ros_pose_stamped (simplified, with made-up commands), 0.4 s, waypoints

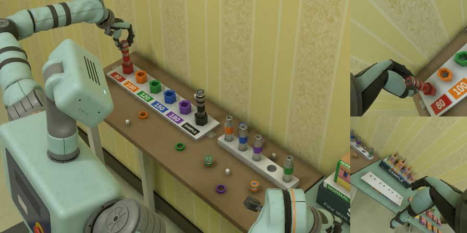R 317 -470 329, 0 0 -100, 100 0 0, 81, tips 13 -10 103, 18 89 104, 3 90 105. L 498 552 124, -2 0 -100, -99 -15 2, 20, tips 13 -23 104, 20 -55 105, 5 -55 105. Base. Camera -212 -875 1237, 39 63 -67, 82 -57 -5
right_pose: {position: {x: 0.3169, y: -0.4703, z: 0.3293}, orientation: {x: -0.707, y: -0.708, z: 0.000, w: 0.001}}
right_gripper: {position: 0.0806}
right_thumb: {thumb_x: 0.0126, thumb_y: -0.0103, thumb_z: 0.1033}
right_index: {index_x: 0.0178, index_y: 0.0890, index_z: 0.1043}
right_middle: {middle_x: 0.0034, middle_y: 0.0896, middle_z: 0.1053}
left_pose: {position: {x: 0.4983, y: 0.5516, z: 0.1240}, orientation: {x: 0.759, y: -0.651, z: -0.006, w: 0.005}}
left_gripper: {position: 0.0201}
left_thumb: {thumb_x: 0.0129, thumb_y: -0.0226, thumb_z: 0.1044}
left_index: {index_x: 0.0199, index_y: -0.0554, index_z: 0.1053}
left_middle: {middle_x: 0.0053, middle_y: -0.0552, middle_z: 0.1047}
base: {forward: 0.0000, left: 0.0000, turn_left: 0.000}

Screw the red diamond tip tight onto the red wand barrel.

right_pose: {position: {x: 0.3170, y: -0.4700, z: 0.3294}, orientation: {x: -0.707, y: -0.708, z: 0.000, w: 0.002}}
left_pose: {position: {x: 0.4995, y: 0.5529, z: 0.1244}, orientation: {x: 0.459, y: -0.888, z: -0.001, w: 0.004}}
left_gripper: {position: 0.0055}
left_thumb: {thumb_x: 0.0131, thumb_y: -0.0323, thumb_z: 0.1018}
left_index: {index_x: 0.0190, index_y: -0.0493, index_z: 0.1036}
left_middle: {middle_x: 0.0053, middle_y: -0.0503, middle_z: 0.1030}
base: {forward: 0.0000, left: -0.0001, turn_left: 0.000}
